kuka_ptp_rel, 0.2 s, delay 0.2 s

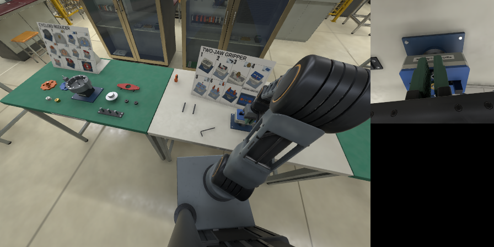R joints 35 10 128 0 41 -24, 342 -195 98, 1 -1 -100, 18 98 -1, 9. Torso joints 449. Base. Camera 7 163 661, 51 -3 -86, -5 -100 0

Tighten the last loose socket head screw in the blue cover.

PTP_REL {A1 -0.82, A2 0.27, A3 -0.36, A4 0.03, A5 0.16, A6 26.73}
GRIP(0.4)
